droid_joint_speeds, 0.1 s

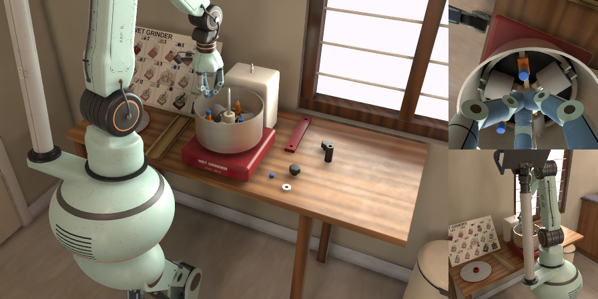R joints 15 2 128 3 42 -8, 324 -87 252, 0 0 -100, 99 -16 0, 0, tips 0 -5 146, 5 3 146, -5 3 145. Torso joints 278. Base. Camera -765 -689 979, 71 36 -61, 44 -90 -2

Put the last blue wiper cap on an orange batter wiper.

[0.47, -0.11, -0.24, 0.05, 0.34, -1.41, 1.00, 0.000, -0.185, 0.080, 0.196, 0.111, 0.125, -0.190, 0.111, 0.120, 0.000, 0.000, 0.000, 0.00]
